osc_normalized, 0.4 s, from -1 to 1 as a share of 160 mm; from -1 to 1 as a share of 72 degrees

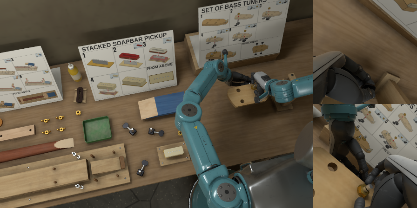R 472 -86 151, 2 0 -100, 100 -4 2, 19, tips 18 23 107, 17 68 108, 7 45 62. L 520 -82 131, -25 -96 -12, -2 -12 99, 0, tips 15 -39 124, 23 -54 125, 6 -53 126. Base. Camera 57 445 1273, 36 -7 -93, -21 -98 0

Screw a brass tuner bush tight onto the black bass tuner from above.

[0.009, 0.009, 0.002, 0.006, -0.020, 0.471, 0.84, 0.001, 0.058, -0.017, 0.009, -0.054, -0.023, -0.003, -0.010, 0.049, 0.000, 0.000, 0.000, 0.000, 0.000, 0.000, 1.00, 0.000, 0.000, 0.000, 0.000, 0.000, 0.000, 0.000, 0.000, 0.000, 0.000, 0.000, 0.000]
